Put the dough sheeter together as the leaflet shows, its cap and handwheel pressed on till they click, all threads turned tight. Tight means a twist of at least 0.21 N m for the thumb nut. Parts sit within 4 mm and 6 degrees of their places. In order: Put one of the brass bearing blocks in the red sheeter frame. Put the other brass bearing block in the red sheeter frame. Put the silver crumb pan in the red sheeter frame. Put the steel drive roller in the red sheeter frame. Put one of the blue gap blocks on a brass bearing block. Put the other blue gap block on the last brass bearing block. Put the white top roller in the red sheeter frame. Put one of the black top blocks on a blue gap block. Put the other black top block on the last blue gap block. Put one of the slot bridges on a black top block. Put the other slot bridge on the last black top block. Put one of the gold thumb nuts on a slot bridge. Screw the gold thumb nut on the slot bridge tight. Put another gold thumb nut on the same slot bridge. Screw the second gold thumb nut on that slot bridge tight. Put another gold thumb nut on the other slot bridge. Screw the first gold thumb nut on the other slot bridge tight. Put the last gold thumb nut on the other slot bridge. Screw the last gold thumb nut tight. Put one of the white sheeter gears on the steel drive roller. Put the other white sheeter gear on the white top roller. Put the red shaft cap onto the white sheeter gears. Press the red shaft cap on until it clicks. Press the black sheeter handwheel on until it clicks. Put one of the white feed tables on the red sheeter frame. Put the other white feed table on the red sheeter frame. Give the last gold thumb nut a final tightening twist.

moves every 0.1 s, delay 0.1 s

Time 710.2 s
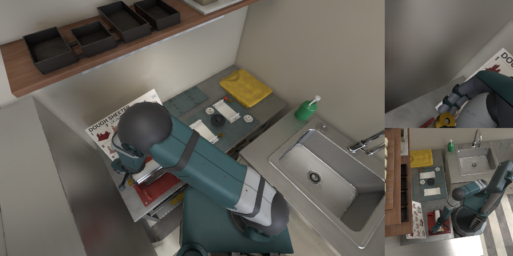C558 R418699310494599491415499552017t510531623i524559624m508565625e479565290

hold
hold
R500500501500500500500t513535483
hold
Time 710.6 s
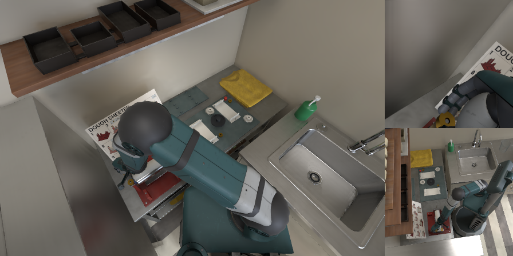C558 R418699310491599488418499557017t511531623i524559624m507565625e479566290

hold
hold
R500500500500500500500
hold
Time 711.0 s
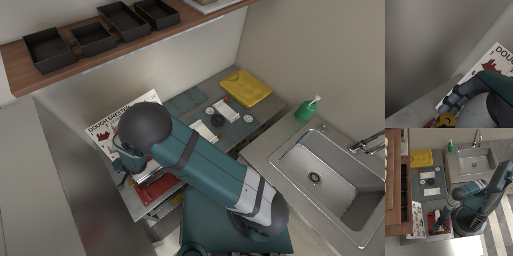C558 R418699310491599488418499557016t513531623i524559624m507565625e479566290

hold
hold
R500500500500500500500
Rt512535483
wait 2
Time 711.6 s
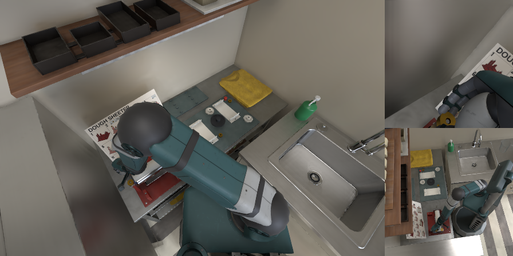C558 R418699309491599488417499556016t514531623i523559624m507565625e479566289

hold
Rt507520493i499493498m499489496
Rt500502500i500499500m500499500
Rt500498500i500502500m500502500
Rt500497500i500504500m500503500
Rt501493500i500508500m500506500
Rt502493500i500508501m500506500
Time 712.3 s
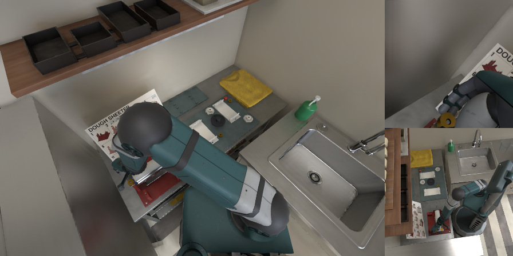C558 R418699309491599488417499556022t513528624i524561624m506568625e479566290

Rt501496500m500502500
Rm500498500
R501500501501498499500i500501500
R501499503506491496500i500501500
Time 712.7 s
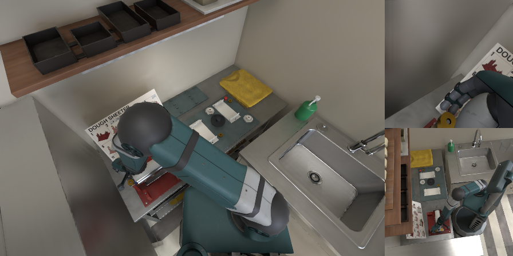C558 R418699309491599488417499556033t515522624i524569625m506572625e479566290

R501499502511484493500
R500499499513480493500
R499500497514479495500
R499500496514479496500
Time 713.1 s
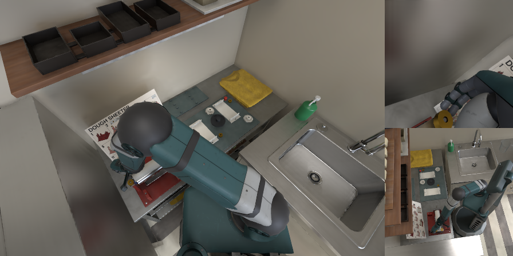C558 R419699310500600501407500538033t515522624i524570625m506570625e479565289

R501500496514480496500
R501500496515480498500
R501500497513483499500t500504500i500495500m500496500
R501501498507491499500
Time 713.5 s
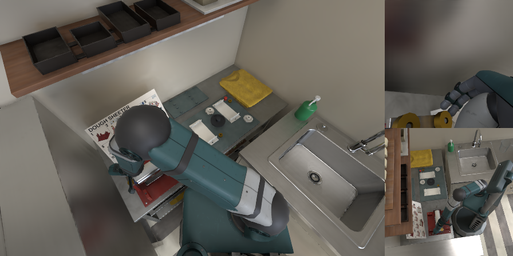C558 R419698310501597523400500507033t515522624i524570625m506570625e478565287

Ri500495500m500495500
R500500500t500503501i500495500m500501500
Ri500497500m500501500
Rt500504500i500501500
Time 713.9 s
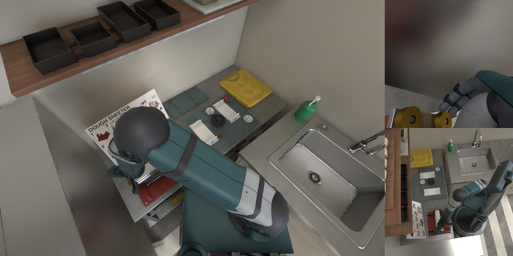C558 R419699310500596529400500499024t515526624i524565626m506567625e478565287

Rt501511497i499493498m500494498
Rt503524491i498486495m499487495
Rt503528489i498483494m499485494
Rt503524491i498486495m499488495
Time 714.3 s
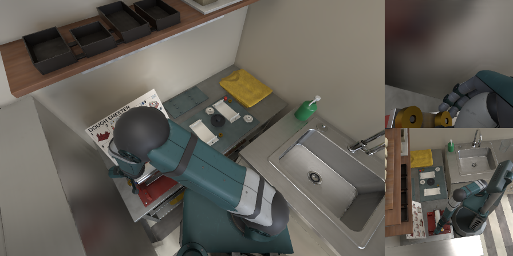C558 R419699310500596529400500499020t515530624i524563625m506565625e478565287

Rt503525491i497486496m500488496
hold
R500499501498503500500
R500499502494508501500
R499499503491512501500t504527490i497486495m500486495
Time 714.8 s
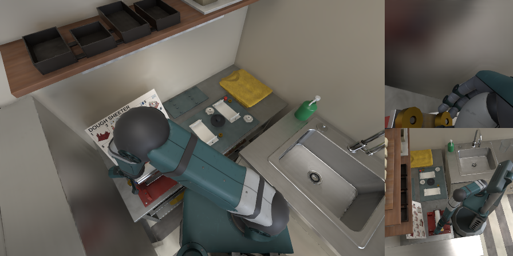C558 R419699309500596528400500501019t514530624i524562625m506565625e478565287

R499499503490513501500t505530487i497485494m499485493
R500499504490514501500t506534484i497484493m499483492
R500499505490514502500t504534484i497484493m499482492
R501499506491514503500
